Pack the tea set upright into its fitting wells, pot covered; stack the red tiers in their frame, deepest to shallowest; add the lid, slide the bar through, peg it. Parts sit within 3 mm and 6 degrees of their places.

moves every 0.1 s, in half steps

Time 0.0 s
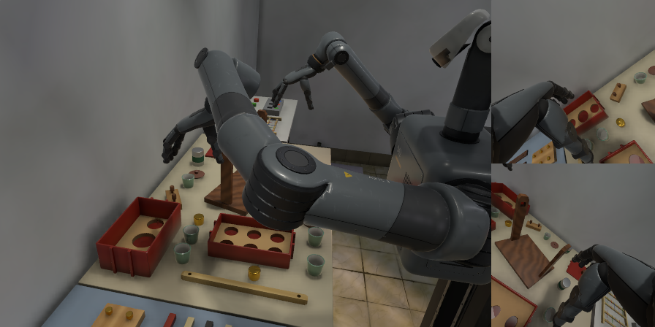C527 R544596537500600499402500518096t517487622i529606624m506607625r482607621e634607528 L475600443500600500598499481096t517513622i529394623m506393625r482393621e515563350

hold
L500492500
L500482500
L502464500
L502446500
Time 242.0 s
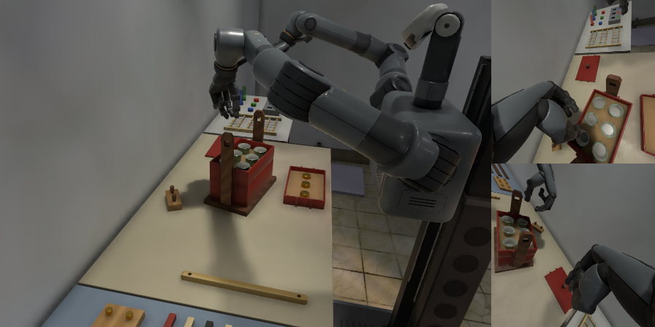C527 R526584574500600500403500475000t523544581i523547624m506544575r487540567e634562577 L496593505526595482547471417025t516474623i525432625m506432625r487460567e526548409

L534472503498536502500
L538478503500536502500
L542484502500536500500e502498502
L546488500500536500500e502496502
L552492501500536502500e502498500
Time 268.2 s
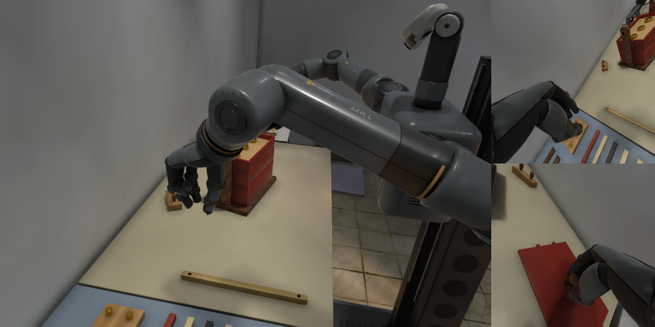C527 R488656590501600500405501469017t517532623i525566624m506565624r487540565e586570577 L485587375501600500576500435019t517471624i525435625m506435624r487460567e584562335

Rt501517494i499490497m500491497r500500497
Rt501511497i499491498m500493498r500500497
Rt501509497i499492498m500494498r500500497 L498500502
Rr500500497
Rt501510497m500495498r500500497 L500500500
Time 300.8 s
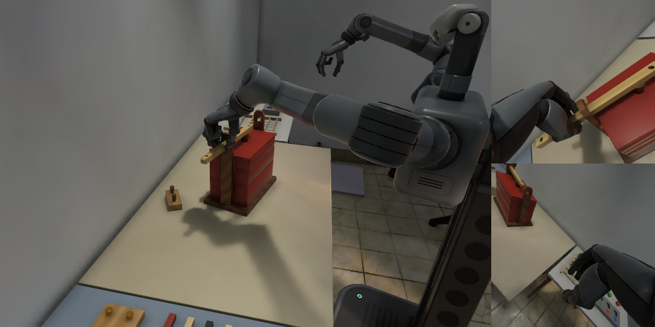C527 R590587618501600500400501498030t516523623i526570624m506570624r487540566e692562586 L489605474500600505590502457015t516469624i525437625m506437624r486457556e558556381

Lt500505500i501494500m500494500r500501502
Lt500507500i501493500m500494500r500502505
Lt501505500r500503506
L500498498r500502507
L500488498r500501505
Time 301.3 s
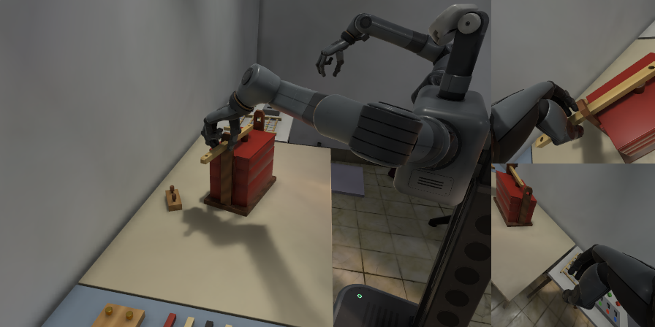C527 R590587618501600500400501498030t516523623i526570624m506570624r487540566e692562586 L489605473500600505590502457028t517475624i526430625m506431624r487460564e558556381

L500472498r500500504
L502450500
L505436510
L520450540498502500500
L534478571494502501500
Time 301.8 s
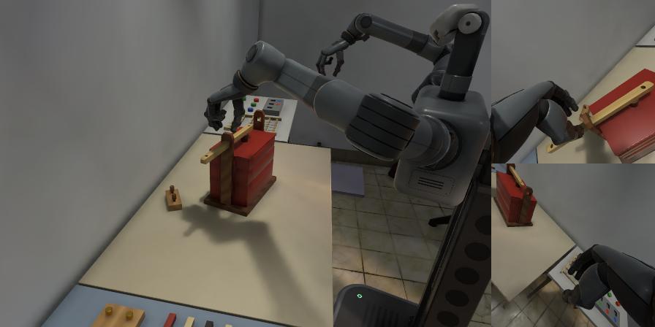C527 R590586618501600500400501498030t516523623i526570624m506570624r487540566e692562586 L492592479500600504590502456029t517476624i526430625m506431624r487460566e557554383

L540494589494500501500
L542498593494500501500e463474561
L539508583e467476561
L534518571496500500500e471486555
L522538544e479500536
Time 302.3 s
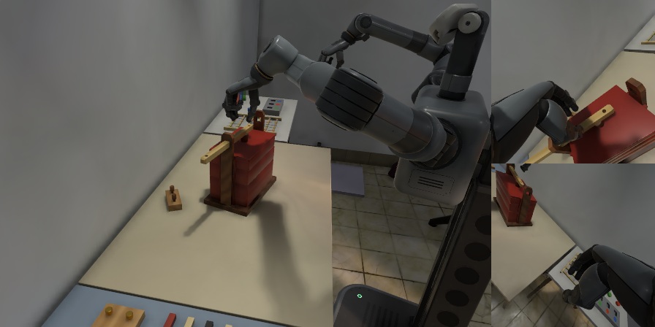C527 R590587618501600500400501498030t516523623i526570624m506570624r487540566e692562586 L503595501500600499590500456029t517476624i526430625m506431624r487460566e547548399

L508556517t500498500i500504499m500501500e487510513
L502554504t500495500i499507499m500504500
L500538498
L500520498t500496500i500504500m500504500
L500506500t500496500i500503500m500504500
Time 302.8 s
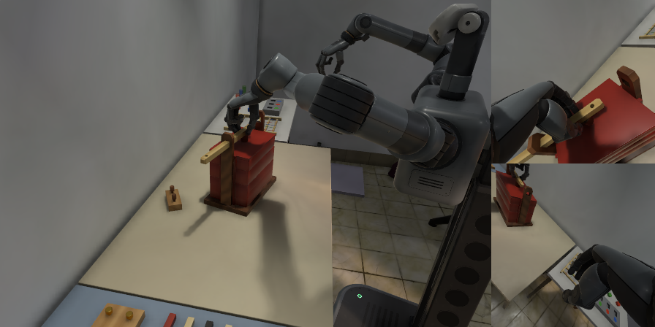C527 R590587618501600500400501498030t516523623i526570624m506570624r487540566e692562586 L503605502500600499590500456018t517470624i525437624m506435624r487460566e544551401

Lt500496500i500503500m500504500
Lt500496500i500504500m500504500
Lt500501500i500499500m500504500
Lt500498499i500500499m500501500
Lt500493498i500502499m500502499r500500499
Lt501487496i500505499m500503498r500500497
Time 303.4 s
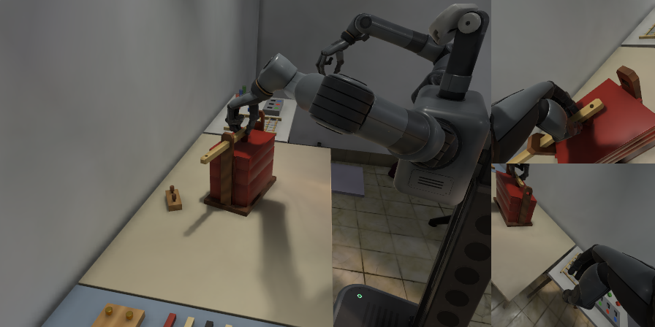C527 R590587618501600499400501498030t516523623i526570624m506570624r487540566e692562586 L503605502500600499590500456013t517468623i525438624m506438625r487460566e544551401

Lt501486496i499506499m500505498
Lr500500497
Lt501489497m500506498r500500497
Li499507498
Lm500506497r500500497
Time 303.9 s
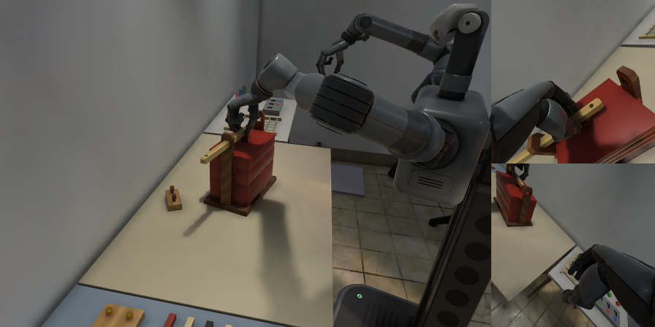C527 R590587618501600499400501498030t516523623i526570624m506570624r487540566e692562586 L503605502500600499590500456011t517467623i525439624m506439624r487460561e544551401

hold
L505498508502500502500r500499497
L512498519504500504500
L515498529502500504500
L517498533502500504500t502488497m500505498r500499498
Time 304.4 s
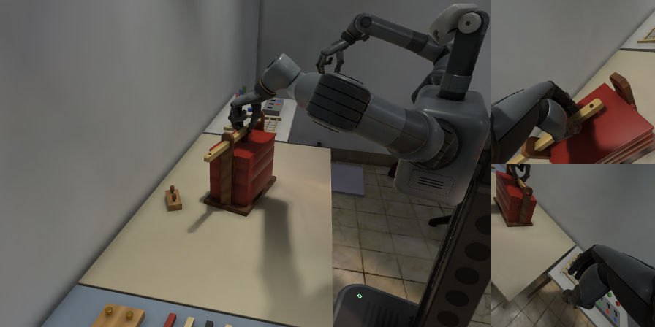C527 R590586618501600500400501498030t516523623i526570624m506570624r487540566e692562586 L505605507498600501590503456011t517467623i525439624m506439624r487459558e543551403

L517498537
L519500538
L515500531
L510498523
L510498517e499492516
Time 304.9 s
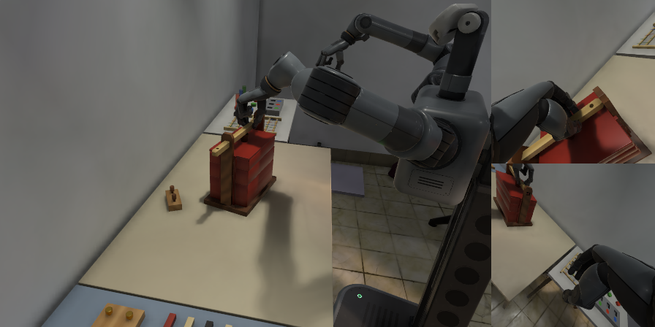C527 R590587618501600500400501498030t516523623i526570624m506570624r487540566e692562586 L509605515497600501590503456011t517467624i525439624m506439624r487458556e541550411

L507500513
L505500508
hold
hold
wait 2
L501496506
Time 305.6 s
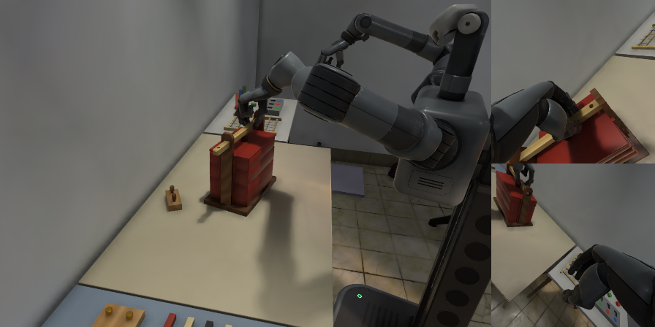C527 R590586618501600500400501498030t516523623i526570624m506570624r487540566e692562586 L510605516497600501590503457011t516467624i525439624m506439624r487458556e541549413

L499494506500500498500
L499496506
hold
L500500500
L502502500
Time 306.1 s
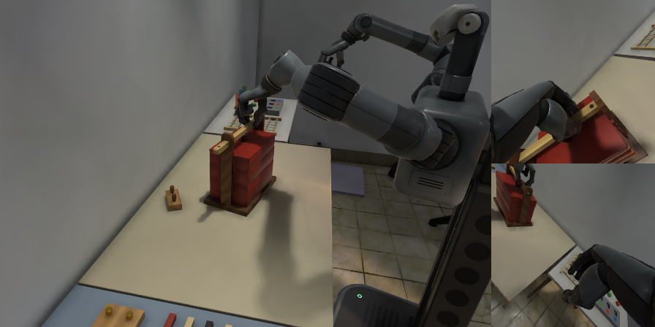C527 R590586618501600500400501498030t516523623i526570624m506570624r487540566e692562586 L510605517498600501590503456011t517467624i525439624m506439624r487458556e540549413

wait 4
L500500498
hold
L500500498
hold
L500500498
hold
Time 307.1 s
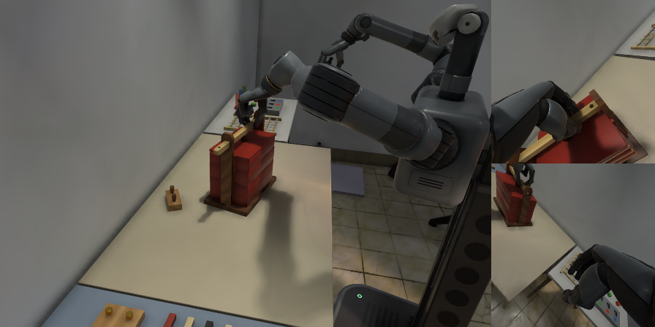C527 R590587618501600499400501498030t516523623i526570624m506570624r487540566e692562586 L510605517498600501590503456011t517467624i525439624m506439624r487458556e540549413

hold
L505500508
L510500517
L512500523498500498500
L512500525
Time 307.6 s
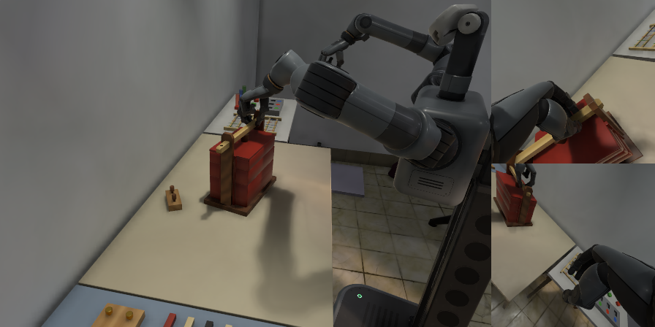C527 R590587618501600500400501498030t516523623i526570624m506570624r487540566e692562586 L512605520499600501590501457011t517467624i525439624m506439624r487458556e540549416

L510500525
L508500519
L505500510
L502500504
hold
hold
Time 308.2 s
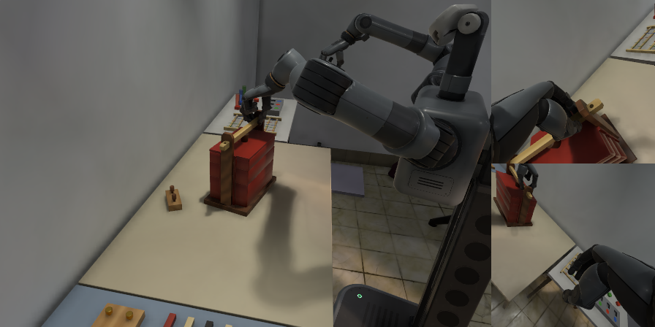C527 R590587618501600500400501498030t516523623i526570624m506570624r487540566e692562586 L513605524499600500590501456011t517467624i525439624m506439624r487458556e539549421

Lt503488496m500504498r500499500
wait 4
L500500500
hold
L500500502
hold
L500500500
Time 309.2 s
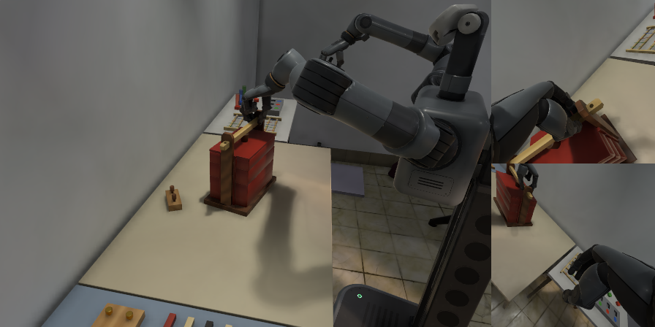C527 R590587618501600500400501498030t516523623i526570624m506570624r487540566e692562586 L513605524499600500590501456011t517467623i525439624m506439624r486457556e539549421

Lt502491498i500505498m500503499
Lt501497499i500502499m500501499
L500498500t500501500i500499500m500499500
Lt500501500i500499500m500499500
L500498500t500502500i500498500m500498500
Lt500502500i500498500m500497500
Lt500503500i500497500m500497500
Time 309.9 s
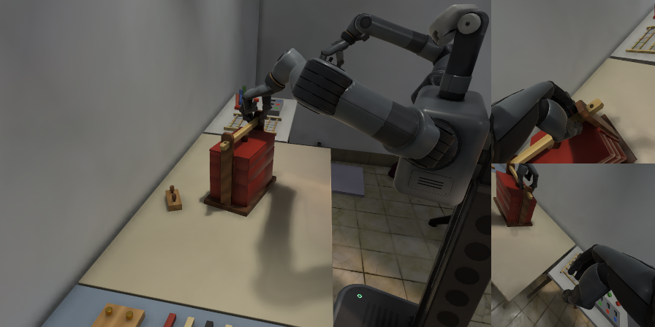C527 R590587618501600499400501498030t516523623i526570624m506570624r487540566e692562586 L513605524499600500590501456017t517470624i525437624m506436624r486457556e539549421

Lr500501503
Lr500502506
L500498500t500501500i500499500r500503507
L500486498r500501506
L500474498r500500504
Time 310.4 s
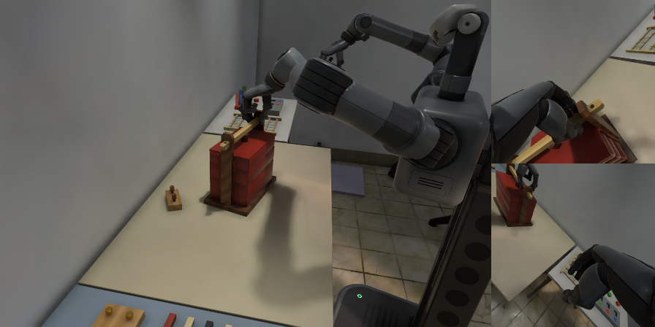C527 R590587618501600499400501498030t516523623i526570624m506570624r487540566e692562586 L513604524499600500590501456021t517472624i525434624m506434624r487460564e539548421

L502468500r500500503e508484497
L502468500500502500500e508484499
L500480500
L500494500
hold
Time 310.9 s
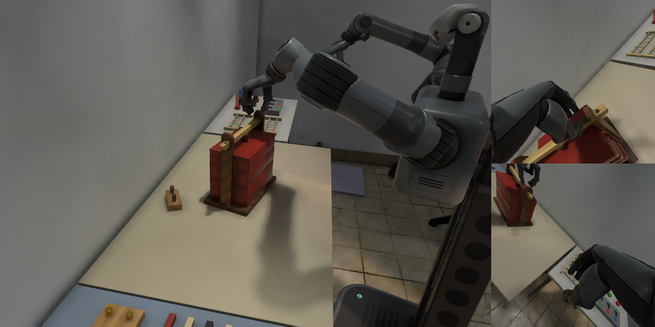C527 R590587618501600500400501498030t516523623i526570624m506570624r487540566e692562586 L513598524499600501590501456021t517472624i525434624m506434624r487460566e540546420

hold
hold
Lt500505501i501494502m500503498
Lt500517502i502481503m500515487
Lt500529501i503471501m500522468
Lt500532498i503471498m500516462
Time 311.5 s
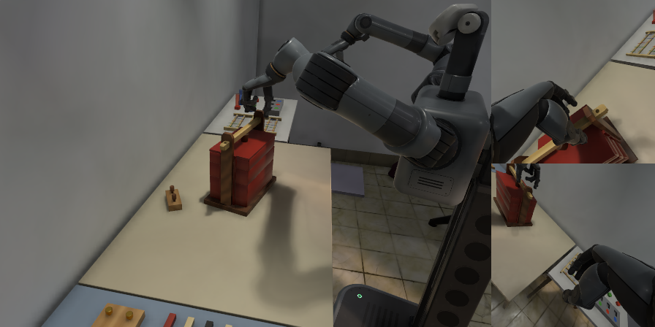C527 R590587618501600499400501498030t516523623i526570624m506570624r487540566e692562586 L513598524499600501590501456045t517494626i527410627m506454601r487460566e540546420

Lt500525496i502479496m500506470
Lm500501485
Lm500502493
Lm500500495
hold
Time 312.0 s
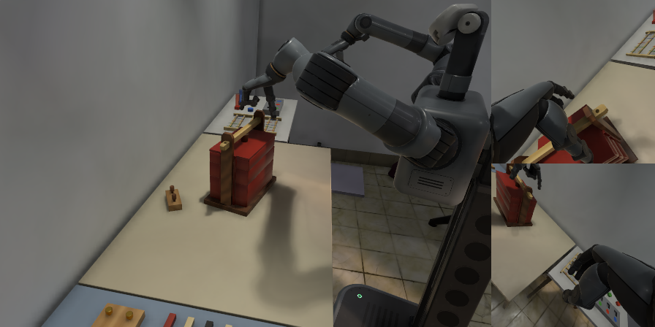C527 R590587618501600499400501498030t516523623i526570624m506570624r487540566e692562586 L513598524499600501590501456070t517512622i529395623m506457576r487460566e540546420

hold
L500496500t500498501i500501501
L496484498500502500500t500488502i499511502
L485470493500504500500t500482502i498517502
L462460481500512500500
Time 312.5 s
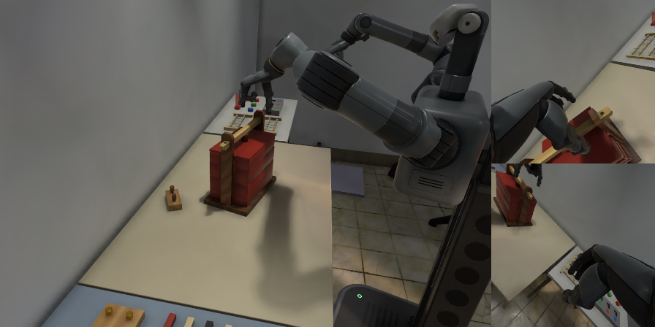C527 R590587618501600499400501498030t516523623i526570624m506570624r487540566e692562586 L511593523499600500588501453050t517499624i528408626m506456575r487460566e541545419

L441458469500520500500t500490500i499510500
L422472459500524498500t500490499i499509499
L410490454500526498500t500487499i499509499e501516466
L405506452500526500500t500489500i499510500e500518472
L410516454500526500500t500490500i499512500e496524480
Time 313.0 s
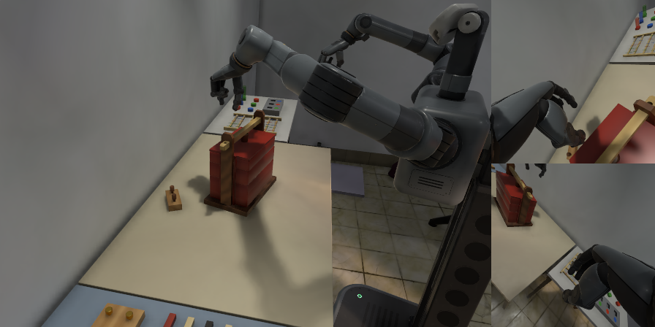C527 R590587618501600500400501498030t516523623i526570624m506570624r487540566e692562586 L488589512500600500575500434027t517483623i526423625m506456575r487460566e541549411

L414530457500528500500t500493500i499511500e491528489
L418544461500528502500t500494500i499506500e488532495
L426562462500528502500t500499500i500503500e486532501
L433572466500526500500t500498500
L437574469500526500500t500498499i499505499m500500499
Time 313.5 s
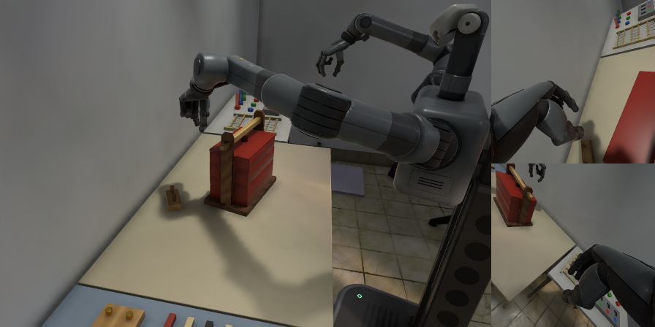C527 R590587618501600500400501498030t516523623i526570624m506570624r487540566e692562586 L467605501500600501555500417016t517477624i525432625m506456575r487460566e538558411

L439576469500526500500t500499500i500501500m500501500
L439576469500526502500t500498500i500503500
L439578469500526502500t500500501i500498500
L447582472500526500500
L456588478500524500500i500498500m500499500
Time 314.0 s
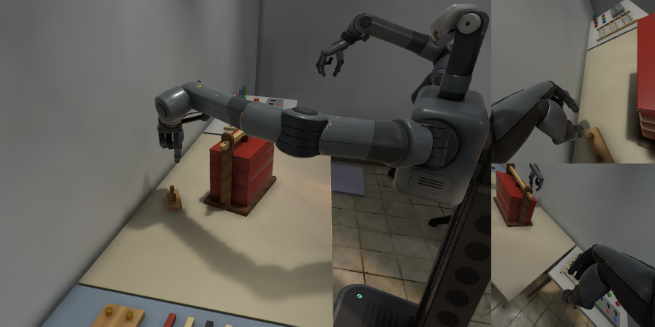C527 R590587618501600500400501498030t516523623i526570624m506570624r487540566e692562586 L451627494501600501533501405014t517475624i525433625m506457575r487460566e532573420

L469590485498514502500
L479586490e495540533
L490566495e500526520
L498542498
L500520500
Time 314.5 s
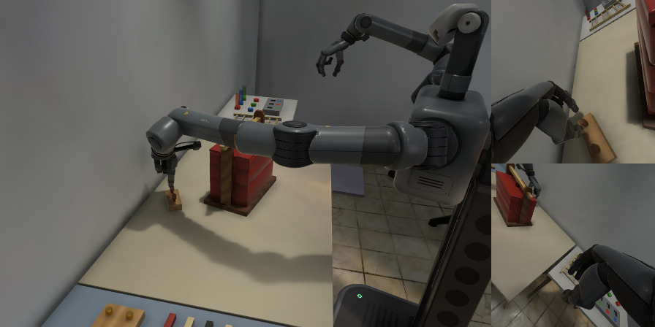C527 R590587618501600500400501498030t516523623i526570624m506570624r487540566e692562586 L448645492500600500529500404015t517475624i525432625m506456575r487460566e530583429

L500506500
hold
hold
hold
L500512500
L500524500t500495499i500502500
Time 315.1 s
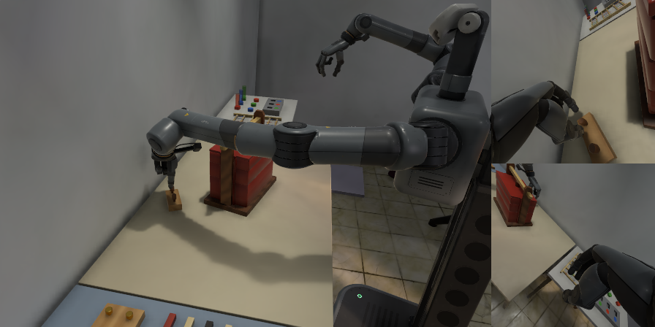C527 R590587618501600500400501498030t516523623i526570624m506570624r487540566e692562586 L448647492500600500529500404015t517475624i525432625m506456575r487460566e530584429

L500530500t500493499i500504500
L498526500t500494500i500504500
L500516500t500496500i500505500
Lt500497500i500505500
Lt500496500i500505500
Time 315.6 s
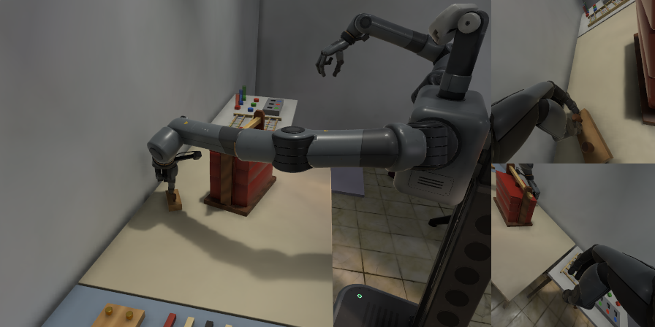C527 R590587618501600499400501498030t516523623i526570624m506570624r487540566e692562586 L448652492500600500529500404004t517468624i525438625m506456575r487460566e530587430

Lt500496500i500505500
Lt500501500i500502500
Lt501497499i500504499m500500499
Lt501493498i499507497m500500497r500500497
Lt501489496i499509496
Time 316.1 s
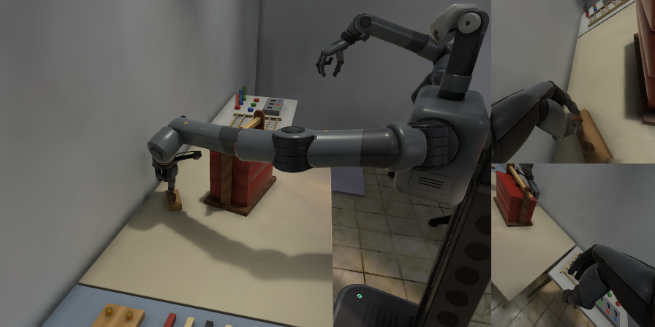C527 R590587618501600499400501498030t516523623i526570624m506570624r487540566e692562586 L448652492500600500529500404002t517467624i525441625m506456575r487460566e530587430

L500498500t501490497m500500497r500500497
L500484500t502489497i499509497m500500497r500500497
L500466500t502490498i499510497m500500497r500500497
L502440500m500500497r500500497
L504420498t503491497m500500497r500500497e502458482
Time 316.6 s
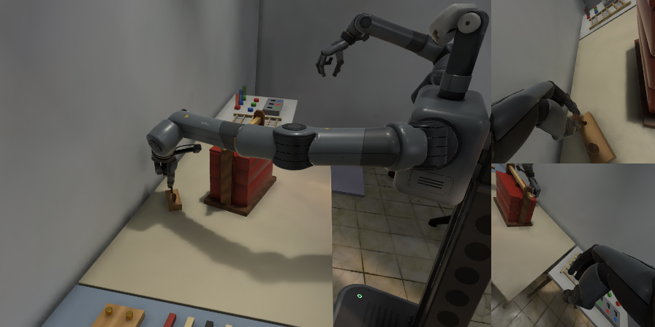C527 R590587618501600499400501498030t516523623i526570624m506570624r487540566e692562586 L448645492500600500529500404000t515465623i525442625m506456569r487460561e530584428

L508406497e504452478
L514402495502498500500m500500497r500499498e505450469
L517408492500490500500
L519416492500480500500m500500497r500499498
L523424492500472500500
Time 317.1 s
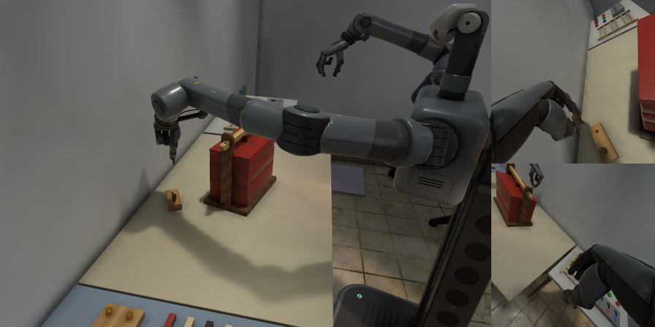C527 R590587618501600499400501498030t516523623i526570624m506570624r487540566e692562586 L451619490499600500537501407000t516465623i524442625m506456565r487459558e532570418

L525428490502468498500
L529430489502466498500m500499499r500498499e528454453
L533430487500464500500e528452457
L535430487500464500500e529460461
L535432487502466498500e527466468
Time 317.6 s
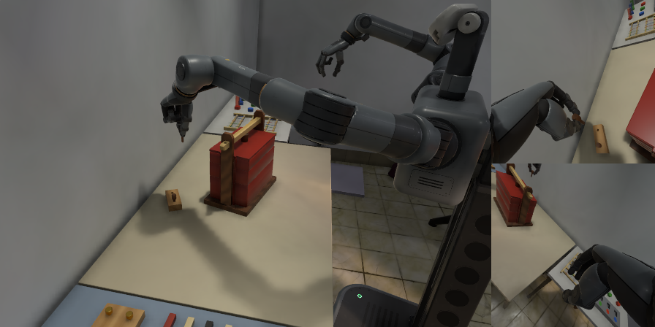C527 R590587618501600499400501498030t516523623i526570624m506570624r487540566e692562586 L458602487499600501562501422001t516465623i524442625m506455563r486457556e540558405

L535434487500466498500
L537436487500466500500
L543444484500466500500
L549454482500464498500
L558472479500464498500
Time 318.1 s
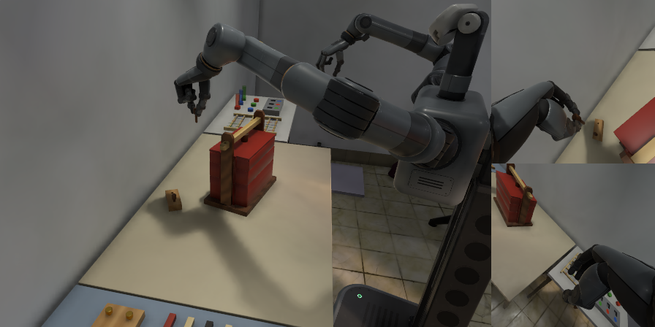C527 R590587618501600499400501498030t516523623i526570624m506570624r487540566e692562586 L471583483499600501586501450001t516465623i524442625m506455563r486457556e546552397

L564486476500466500500
L568498474500466500500
L568508474500466498500
L552530479500474498500
L535550487500482498500
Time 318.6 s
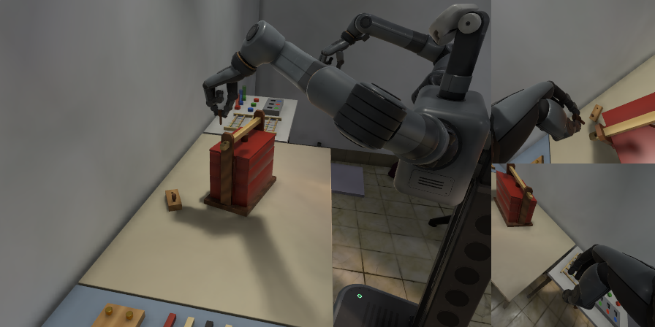C527 R590586618501600499400501498030t516523623i526570624m506570624r487540566e692562586 L488584476498600502598502478001t516465623i524442625m506455563r486457556e553552388

L516554495
L504540500
L500522500
hold
hold
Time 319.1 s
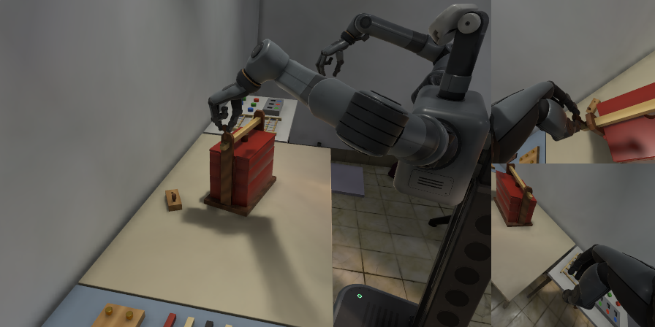C527 R590587618501600499400501498030t516523623i526570624m506570624r487540566e692562586 L490593475499600501598501482001t516465623i524442625m506455563r486457556e554554386

hold
hold
L500504500500500502500
L502506500501500506500
L502508500503500506500t504490497
L502510500502500504500
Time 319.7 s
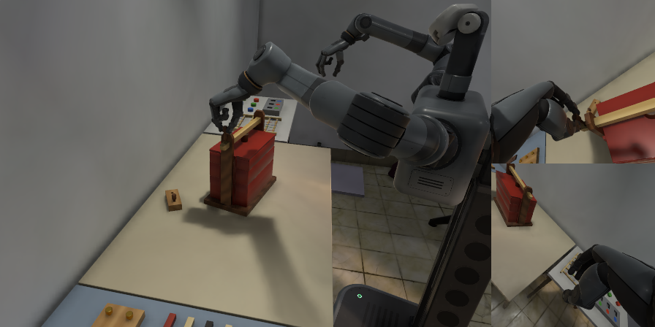C527 R590587618501600499400501498030t516523623i526570624m506570624r487540566e692562586 L490594476496600502598504482001t516465623i524442625m506455563r486457556e554554385

L502512500e504496498
L500514500500500502500
L500508500
hold
hold
L500500500
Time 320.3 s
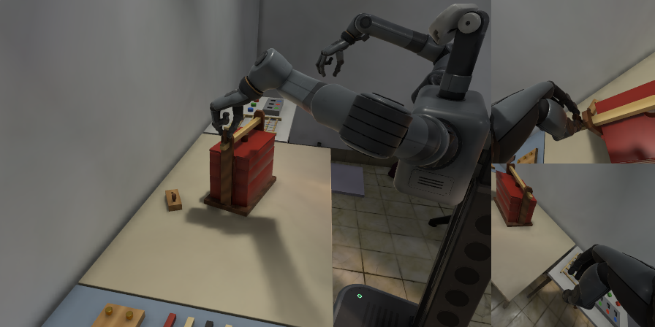C527 R590587618501600500400501498030t516523623i526570624m506570624r487540566e692562586 L490597476494600503598506482001t517466623i524442625m506455563r486457556e555554385

hold
hold
L500510500
L500522500
L500526500
L500522500
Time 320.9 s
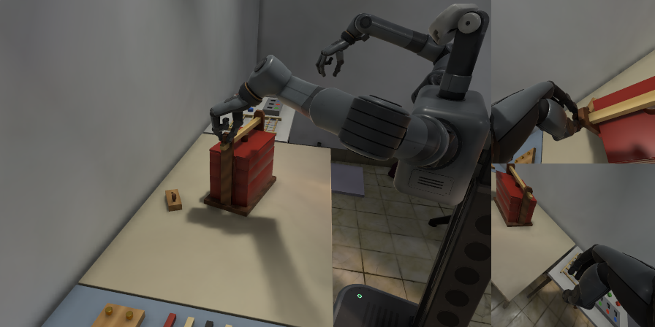C527 R590587618501600500400501498030t516523623i526570624m506570624r487540566e692562586 L490601476495600503598506482001t517466623i524442625m506455563r486457556e554555385

L500514500
hold
hold
hold
hold
L500498500t501495499i499505498
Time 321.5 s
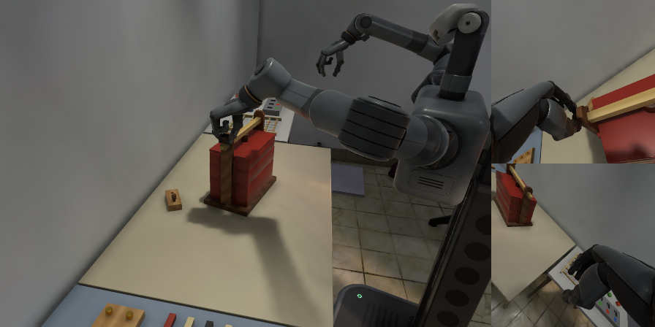C527 R590587618501600500400501498030t516523623i526570624m506570624r487540566e692562586 L490602476495600503598506482001t517466623i525442625m506455563r486457556e554556385

Lt500499500i500501500
L500498500t500501500i500499500
Lt500501500i500498500
Lt500502500i500498500
Lt500503500i500497500
